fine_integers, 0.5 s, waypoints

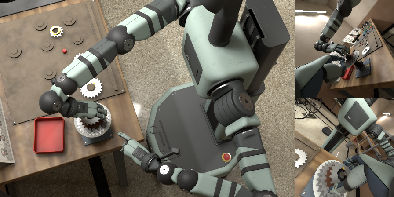R 502 42 995, -4 -7 -100, -96 27 2, 71, tips 13 -2 105, 18 80 105, 4 82 105, -11 78 102. L 415 190 980, 27 -39 -88, -50 72 -48, 0, tips 27 -65 79, 24 -92 102, 4 -34 54, -8 -32 49. Base. Camera 500 597 2453, -13 -35 -93, -95 31 1
50162,4163,99511,18487,-24424,532,7074,1321,-229,10484,1773,8007,10535,351,8203,10499,-1051,7834,10220,41536,19048,97958,-8676,27784,-7044,0,2723,-6530,7919,2431,-9247,10190,441,-3409,5380,-803,-3154,4913,0,0,0

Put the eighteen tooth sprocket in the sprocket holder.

50094,4393,99844,18354,-24458,809,5571,1309,507,10540,1747,7813,10602,354,7956,10501,-1012,7696,10226,41507,19024,97946,-8674,27784,-7041,0,2784,-6586,7960,2437,-9181,10172,438,-3411,5372,-807,-3160,4977,17,9,-1
